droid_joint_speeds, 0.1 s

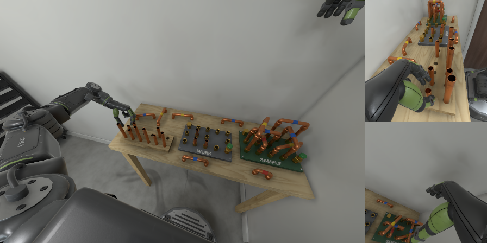R joints 129 26 -82 61 -94 99 -144, 551 -180 522, 0 0 -100, 100 -4 0, 96, tips 15 -12 123, 21 106 124, 4 106 125, -13 107 122, -28 104 102. L joints 62 66 -71 50 132 -93 -67, 415 452 67, -39 -32 -86, -57 82 -4, 30, tips 14 -24 124, 24 -70 125, 6 -69 125, -10 -41 66, -21 -39 59. Torso joints 458. Base. Camera 99 28 560, 64 22 -74, 32 -95 0

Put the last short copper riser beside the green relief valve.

[0.00, 0.00, 0.00, -0.01, 0.00, 0.00, 0.00, 0.00, 0.000, 0.000, 0.000, 0.000, 0.000, 0.000, 0.000, 0.000, 0.000, 0.000, 0.000, 0.000, 0.000, 0.000, 0.000, -0.02, -0.02, 0.00, -0.04, 0.00, 0.01, -0.03, 0.75, 0.009, -0.039, 0.000, 0.000, 0.057, 0.000, 0.001, 0.049, 0.000, 0.000, 0.000, 0.000, 0.000, 0.000, 0.000, 0.000, 0.000, 0.000, 0.00]
